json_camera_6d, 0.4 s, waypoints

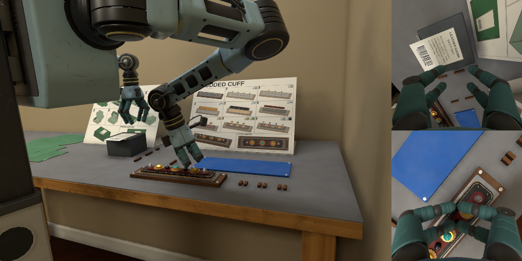R -6 106 776, 36 89 28, 29 18 -94, 2, tips 19 -9 109, 19 9 109, -19 7 108, -19 -10 110. L -241 -44 1046, 6 98 20, 69 -19 70, 40, tips 19 28 131, 19 -28 131, -19 -28 131, -19 28 131. Base. Camera 293, -6 -98 -20
{"right": {"position": [-0.006, 0.106, 0.776], "rotation": [0.885, -0.424, 0.190, 0.289, 0.182, -0.940], "gripper": 0.002, "thumb": [0.019, -0.009, 0.109], "index": [0.019, 0.009, 0.109], "middle": [-0.019, 0.007, 0.108], "ring": [-0.019, -0.010, 0.110]}, "left": {"position": [-0.241, -0.044, 1.046], "rotation": [-0.725, -0.092, 0.683, 0.686, -0.189, 0.703], "gripper": 0.040, "thumb": [0.019, 0.028, 0.131], "index": [0.019, -0.028, 0.131], "middle": [-0.019, -0.028, 0.131], "ring": [-0.019, 0.028, 0.131]}, "base": [0.000, 0.000, 0.000]}

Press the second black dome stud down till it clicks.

{"right": {"position": [-0.006, 0.105, 0.775], "rotation": [0.884, -0.429, 0.187, 0.288, 0.182, -0.940], "gripper": 0.001, "thumb": [0.019, -0.009, 0.109], "index": [0.019, 0.009, 0.109], "middle": [-0.019, 0.011, 0.113], "ring": [-0.019, -0.008, 0.109]}, "left": {"position": [-0.241, -0.043, 1.047], "rotation": [-0.725, -0.093, 0.682, 0.686, -0.189, 0.703], "gripper": 0.040, "thumb": [0.019, 0.028, 0.131], "index": [0.019, -0.028, 0.131], "middle": [-0.019, -0.028, 0.131], "ring": [-0.019, 0.028, 0.131]}, "base": [0.000, 0.000, 0.000]}
